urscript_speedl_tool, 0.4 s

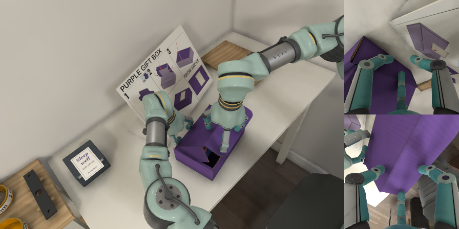R 75 616 425, -8 100 6, 79 10 -60, 83, tips 0 -50 147, 43 25 147, -43 25 147. L -65 728 531, 19 94 30, -73 -7 68, 43, tips 0 30 147, 25 -15 146, -26 -15 147. Base. Camera 798, -10 76 64, 99 13 0

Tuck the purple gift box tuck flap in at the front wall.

speedl(in_tool([0.000, -0.011, 0.074, 0.38, 0.01, 0.00]), a=5) # right
rq_move(105) # right
set_thumb([0.000, 0.000, 0.000]) # right
set_index([0.000, 0.000, 0.000]) # right
set_middle([0.000, 0.000, 0.000]) # right
speedl(in_tool([0.000, 0.000, 0.000, 0.00, 0.00, 0.00]), a=5) # left
rq_move(177) # left
set_thumb([0.000, 0.000, 0.000]) # left
set_index([0.000, 0.000, 0.000]) # left
set_middle([0.000, 0.000, 0.000]) # left
set_base([0.000, 0.000, 0.000])
